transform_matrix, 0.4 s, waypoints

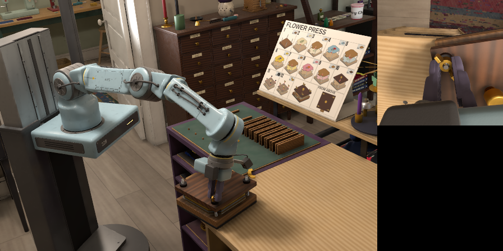R 725 -287 97, -9 -25 -96, -94 35 0, 15. Base. Camera 1143 -1207 788, -42 80 -42, 90 42 -10
matrix: -0.340 -0.936 -0.094 0.725 -0.902 0.353 -0.247 -0.287 0.264 0.001 -0.964 0.097; gripper: 0.015
base: 0.000 0.000 0.000

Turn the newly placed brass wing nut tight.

gripper: 0.001
